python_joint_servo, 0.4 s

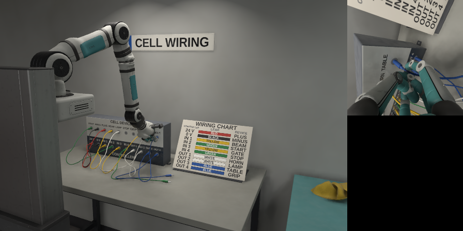R joints 11 60 112 -9 -39 -142, 659 -93 178, 73 -4 -68, -52 62 -59, 21, tips 0 28 98, 13 -4 146, -7 -11 122, -8 11 147, -26 -8 109. Torso joints 953. Base. Camera -722 -874 643, 89 42 -20, 43 -90 1
arm.servo_j([0.198, 1.043, 1.953, -0.164, -0.678, -2.480])
arm.gripper.move(0.021)
arm.move_thumb(0.000, 0.028, 0.098)
arm.move_index(0.013, -0.004, 0.146)
arm.move_middle(-0.007, -0.011, 0.122)
arm.move_ring(-0.008, 0.011, 0.147)
arm.move_little(-0.026, -0.008, 0.109)
torso.move(0.953)
base.move(0.000, 0.000, 0.000)

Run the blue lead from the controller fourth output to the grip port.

arm.servo_j([0.257, 0.932, 2.118, -0.129, -0.724, -2.488])
arm.gripper.move(0.022)
arm.move_thumb(0.000, 0.028, 0.100)
arm.move_middle(-0.009, -0.013, 0.118)
arm.move_ring(-0.008, 0.011, 0.146)
arm.move_little(-0.026, -0.008, 0.108)
